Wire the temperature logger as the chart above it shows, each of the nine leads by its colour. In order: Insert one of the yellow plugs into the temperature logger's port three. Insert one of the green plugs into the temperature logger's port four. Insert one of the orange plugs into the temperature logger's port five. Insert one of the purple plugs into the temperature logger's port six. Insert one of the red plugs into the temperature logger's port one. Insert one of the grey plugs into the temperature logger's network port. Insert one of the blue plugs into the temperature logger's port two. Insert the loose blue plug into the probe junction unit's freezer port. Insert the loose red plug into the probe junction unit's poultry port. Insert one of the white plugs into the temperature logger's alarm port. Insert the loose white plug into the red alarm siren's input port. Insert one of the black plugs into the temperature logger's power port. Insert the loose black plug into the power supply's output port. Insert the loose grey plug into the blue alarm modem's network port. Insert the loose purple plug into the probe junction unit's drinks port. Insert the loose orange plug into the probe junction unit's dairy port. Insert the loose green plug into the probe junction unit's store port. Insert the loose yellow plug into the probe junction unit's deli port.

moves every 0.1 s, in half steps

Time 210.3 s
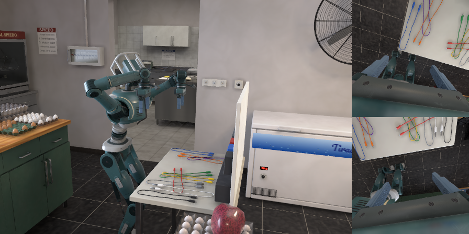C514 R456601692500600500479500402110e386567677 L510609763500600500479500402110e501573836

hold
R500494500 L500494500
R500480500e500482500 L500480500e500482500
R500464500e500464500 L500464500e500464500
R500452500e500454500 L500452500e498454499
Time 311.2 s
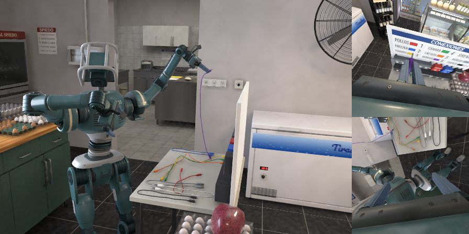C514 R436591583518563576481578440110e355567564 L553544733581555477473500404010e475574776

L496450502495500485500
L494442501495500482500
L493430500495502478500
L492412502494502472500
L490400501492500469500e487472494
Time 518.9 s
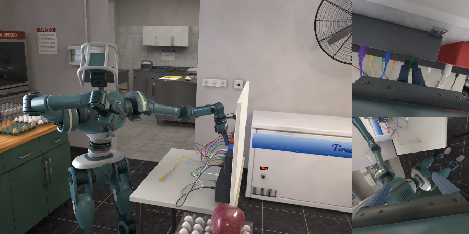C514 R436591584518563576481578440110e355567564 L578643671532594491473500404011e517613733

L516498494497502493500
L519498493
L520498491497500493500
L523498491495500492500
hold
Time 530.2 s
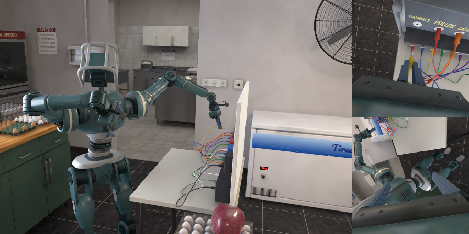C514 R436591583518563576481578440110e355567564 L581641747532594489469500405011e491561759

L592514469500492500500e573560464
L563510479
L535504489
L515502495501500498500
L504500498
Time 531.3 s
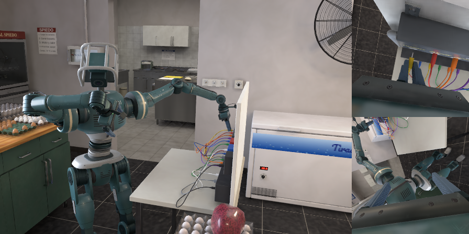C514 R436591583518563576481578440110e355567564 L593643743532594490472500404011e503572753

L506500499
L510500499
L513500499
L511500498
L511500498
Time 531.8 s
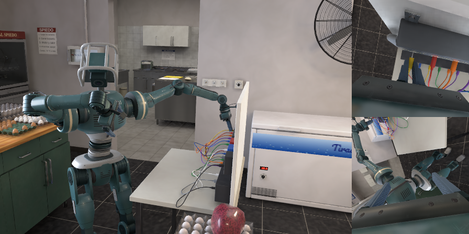C514 R436591583518563576481578440110e355567564 L596643742532594490472500404011e505574752

L512498496
L513498494
L513498494
L516498494
L516498494499500494500
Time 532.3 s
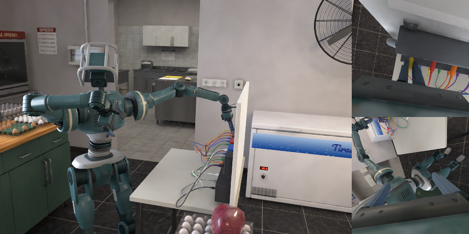C514 R435591584518563576481578440110e355567564 L598643742531595491472500404011e507577750

L519498493497500493500
L523498491497502493500
L525498490498502492500
L525498490497500491500
hold
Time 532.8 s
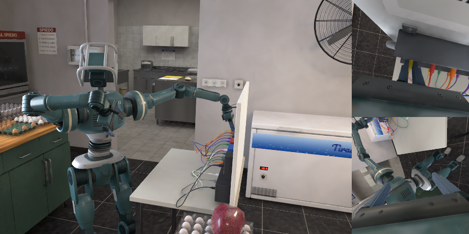C514 R435591584518563576481578440110e355567564 L599643742532594491472500404011e508579749

L522498492497500493500
L516498494499500494500
L510498495498500496500
L505498496499500497500
L502498497
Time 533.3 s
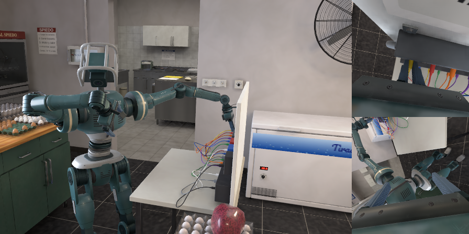C514 R435591584518563576481578440110e355567564 L599643742532594491472500404011e508578750

L503498495498502499500
hold
hold
hold
L500500500500500500500
hold
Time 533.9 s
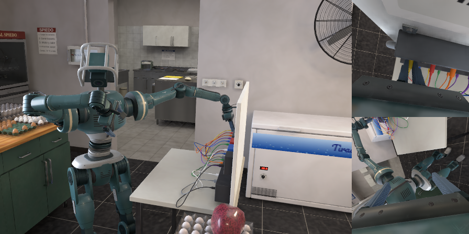C514 R436591583518563576481578440110e355567564 L599643742531595491472500404011e508578750

hold
hold
L501500498500500500512
hold
hold
hold
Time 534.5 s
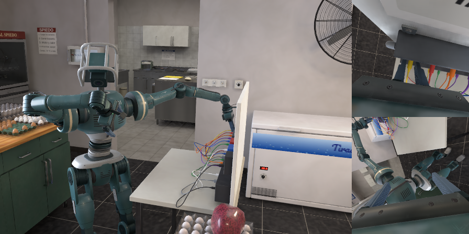C514 R436591583518563576481578440110e355567564 L599643742531595491472500404023e508579750

hold
hold
L486486503
L469472508499500497500
L448468514499500494500
L431478522498500496500
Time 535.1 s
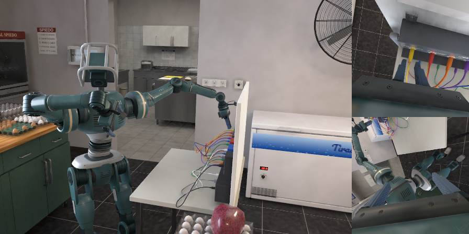C514 R436591583518563576481578440110e355567564 L593639743533594490472500404023e501570754

L419486526497500493500
L404490531496500488500e405426536
L387488535495500485540
L383482534494500484540
L393480529494500484540
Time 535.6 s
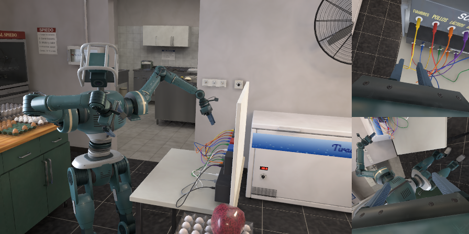C514 R436591583518563576481578440110e355567564 L564634752546588486472500404039e475553764

L431486518497500491540
L464492508498500496540
L479494503499500497540
L480492506499500497540
L477490506499502497540
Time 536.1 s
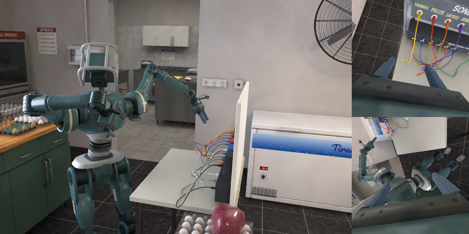C514 R436591583518563576481578440110e355567564 L555631754551585485473500404084e460550768

L477490506
L476494501498502499500e465518521
L476494501497502501500e449572553
L477494506499500497500e439624573
L478492512e444658569
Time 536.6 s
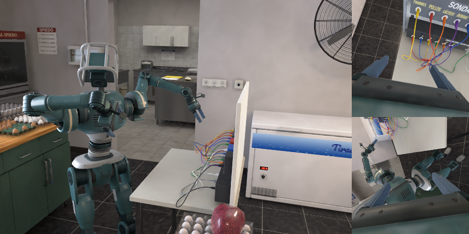C514 R436591583518563576481578440110e355567564 L548629756553583484471499404110e448564778

L479490510499500497500e461662549
L480490509499500497500e480654528
L485494505e491602511
L492498502500498500500e496544502
Le502516501
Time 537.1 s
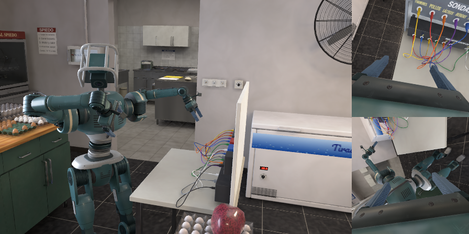C514 R436591583518563576481578440110e355568564 L544627758554583484472500404110e443595785

hold
hold
hold
hold
hold
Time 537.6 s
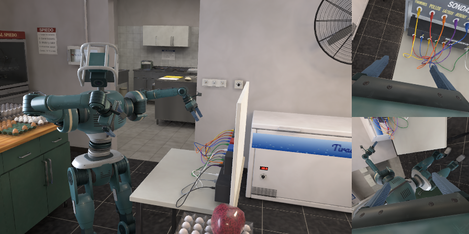C514 R436591583518563576481578440110e355567564 L544627757554583484472499404110e443596785

hold
hold
hold
hold
hold
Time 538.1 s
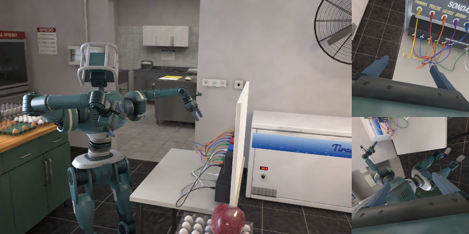C514 R436591583518563576481578440110e355567564 L544627757554583484472499404110e443596785

done
